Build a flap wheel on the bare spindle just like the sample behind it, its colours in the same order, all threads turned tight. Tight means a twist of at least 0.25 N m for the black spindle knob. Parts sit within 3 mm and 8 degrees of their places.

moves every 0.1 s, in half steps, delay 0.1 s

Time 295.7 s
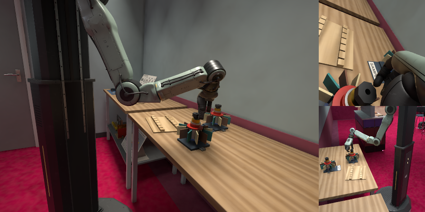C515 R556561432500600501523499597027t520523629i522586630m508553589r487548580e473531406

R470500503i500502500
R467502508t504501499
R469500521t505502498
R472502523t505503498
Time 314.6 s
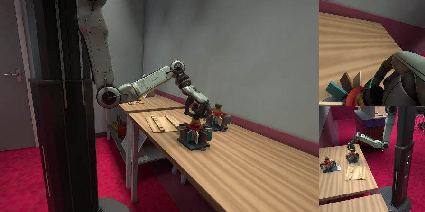C515 R551562430499600502587501450017t517530629i525581631m508553576r487551568e447537414

hold
hold
Rt511517493
hold
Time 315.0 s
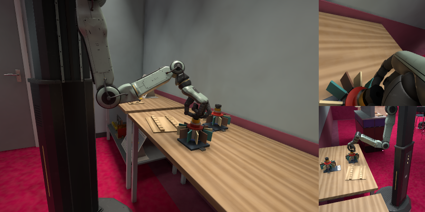C515 R551562430499600502587501451017t517531629i525581630m508554576r487552567e447537414

R498500499500500500500
hold
hold
hold
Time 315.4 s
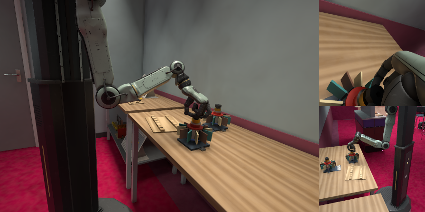C515 R551562430499600502588501453017t518531629i525581630m508554576r487552567e447537414

R500500500500500500500
hold
Rt511517493i500484493
hold
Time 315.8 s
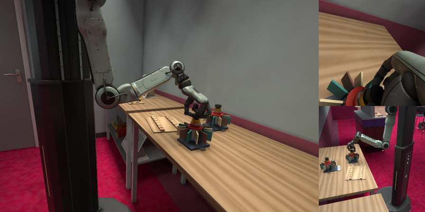C515 R551562430500600502589501454017t519531629i525581630m508554576r487552567e447537414

Rt508512496i501489496
Rt498503499i502497499
Rt494498501i501501501
Ri501501500
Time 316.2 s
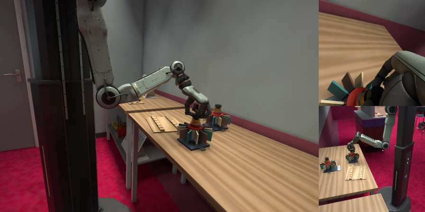C515 R551562431500600502589501454017t524531628i524581630m508554576r487552567e447537414

Rt495498500i500501500
Rt497498500
Rt498496501i500503500
Rt499492501i499508499m500499504r500498504
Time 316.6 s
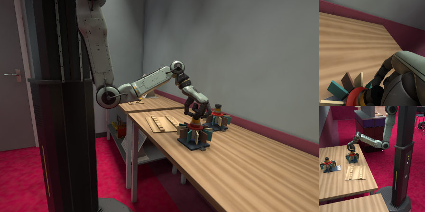C515 R551562430499600502588501453021t520528629i524583631m508554576r487552567e447537414

Rt501493500i498509499m500500507r500499506
Rt502497499i498504500m500500507r500499506
Rt502501499m500500507r500499506
Rm500499506r500498505
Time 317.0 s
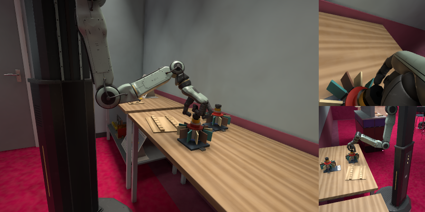C515 R551562430499600502588501453032t520521629i522591630m508553583r487551574e447537414

Rt501501500m500499505r500498505
hold
hold
R499474495
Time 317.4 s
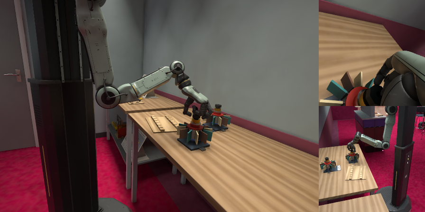C515 R551562430499600502588501453029t522523629i522591630m508552589r487548579e447537414

R492450490
R472444492
R451450496
R453464500
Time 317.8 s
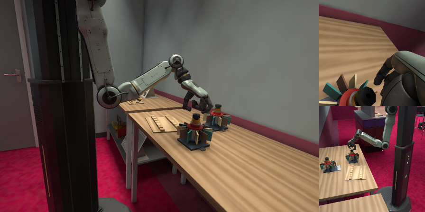C515 R547552429500600502588501453029t522523629i522591630m508552589r487548580e446537414

R468482499
R485494498
hold
hold
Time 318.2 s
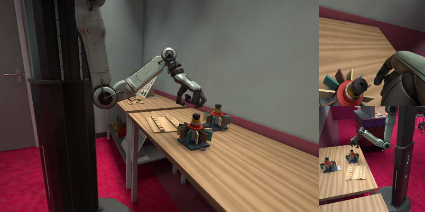C515 R541548428500600502588501453029t522523629i522591630m508552589r487548580e444538413

hold
R482510510497496493500
R462522521492490486500
R449542527490486482500
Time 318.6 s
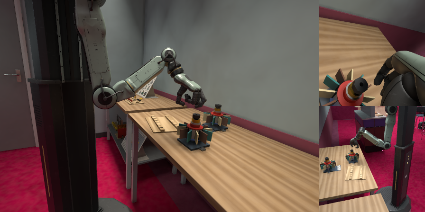C515 R538550430503600500589497455029t522523629i522591630m508552589r487548580e437538411

R445560530490486478500
R446572528492486479500
R449578527493486480500
R463576520495490485500
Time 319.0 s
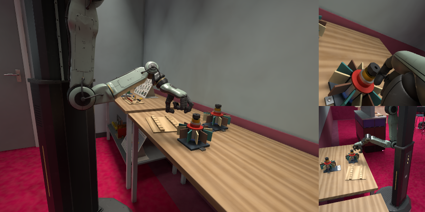C515 R527563436519598493592480465029t522523629i522591630m508552589r487548580e418536397

R480568509498494492500
R493554503
R499542502
R498528499
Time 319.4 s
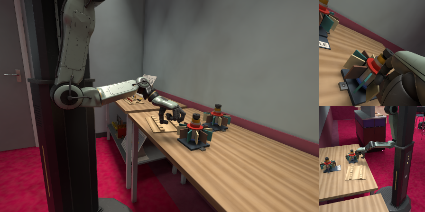C515 R524577438525596491591474469029t522523629i522591630m508552589r487548580e414535393

R499516495
R500508493
R500502493
R500500493
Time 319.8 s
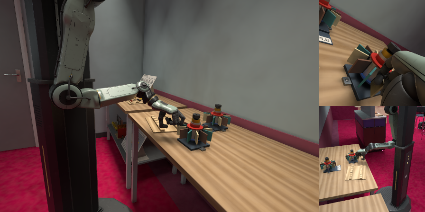C515 R524580437525597492592474469029t522523629i522591630m508552589r487548580e413535393

R501500494
R501498494
R500498496
R499494502
